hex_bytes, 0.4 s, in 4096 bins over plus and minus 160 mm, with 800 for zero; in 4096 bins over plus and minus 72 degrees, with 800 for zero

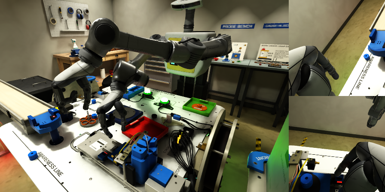R -100 328 440, 28 90 -33, -78 1 -63, 22, tips 14 24 134, 17 78 136, 7 47 80, -11 44 71. L -213 215 407, 0 100 0, 92 0 40, 26, tips 14 -22 134, 16 -80 136, 7 -47 80, -11 -44 72. Base. Camera 450, 0 40 92, 100 0 0

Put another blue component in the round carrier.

9488188A27B7883881C948008008008008008008008008008008008007FC802800800800800C07800800800800800800800800800800800800800800800
